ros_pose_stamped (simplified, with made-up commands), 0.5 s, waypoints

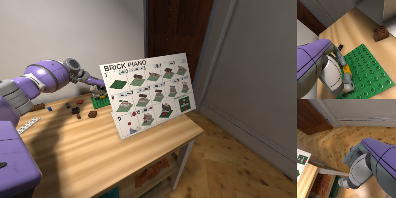R 508 -315 271, -14 81 -56, 85 -19 -48, 37, tips 15 21 124, 24 73 125, 6 72 125, -10 40 66. L 501 600 22, 0 0 -100, -91 41 0, 11, tips 18 -28 107, 18 -64 108, 6 -44 64, -10 -43 56. Base. Head 35 35. Camera 201 50 398, 67 47 -57, 57 -82 0
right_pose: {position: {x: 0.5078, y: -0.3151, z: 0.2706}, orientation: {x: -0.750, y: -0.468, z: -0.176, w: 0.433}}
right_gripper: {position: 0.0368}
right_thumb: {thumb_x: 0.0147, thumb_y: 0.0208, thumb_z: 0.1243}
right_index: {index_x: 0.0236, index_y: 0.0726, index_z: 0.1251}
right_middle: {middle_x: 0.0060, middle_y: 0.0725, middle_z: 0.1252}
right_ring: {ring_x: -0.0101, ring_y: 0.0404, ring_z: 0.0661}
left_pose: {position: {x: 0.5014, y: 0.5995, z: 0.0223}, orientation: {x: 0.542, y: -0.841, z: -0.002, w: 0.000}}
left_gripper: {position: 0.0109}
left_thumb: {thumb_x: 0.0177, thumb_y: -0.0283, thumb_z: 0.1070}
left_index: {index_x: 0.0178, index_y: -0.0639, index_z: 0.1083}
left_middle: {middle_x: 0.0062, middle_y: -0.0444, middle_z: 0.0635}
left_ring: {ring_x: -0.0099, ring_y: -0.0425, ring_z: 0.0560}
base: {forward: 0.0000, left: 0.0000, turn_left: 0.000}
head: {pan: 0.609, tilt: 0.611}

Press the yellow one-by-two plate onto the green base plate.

right_pose: {position: {x: 0.5076, y: -0.3151, z: 0.2707}, orientation: {x: -0.750, y: -0.468, z: -0.176, w: 0.433}}
right_gripper: {position: 0.0369}
right_thumb: {thumb_x: 0.0145, thumb_y: 0.0203, thumb_z: 0.1242}
right_index: {index_x: 0.0241, index_y: 0.0719, index_z: 0.1256}
right_middle: {middle_x: 0.0065, middle_y: 0.0725, middle_z: 0.1250}
right_ring: {ring_x: -0.0101, ring_y: 0.0404, ring_z: 0.0662}
left_pose: {position: {x: 0.5009, y: 0.5994, z: 0.0200}, orientation: {x: 0.545, y: -0.838, z: -0.001, w: 0.003}}
left_gripper: {position: 0.0000}
left_thumb: {thumb_x: 0.0179, thumb_y: -0.0338, thumb_z: 0.1044}
left_index: {index_x: 0.0188, index_y: -0.0579, index_z: 0.1057}
left_middle: {middle_x: 0.0062, middle_y: -0.0445, middle_z: 0.0635}
left_ring: {ring_x: -0.0099, ring_y: -0.0422, ring_z: 0.0565}
base: {forward: 0.0001, left: -0.0002, turn_left: 0.000}
head: {pan: 0.606, tilt: 0.611}
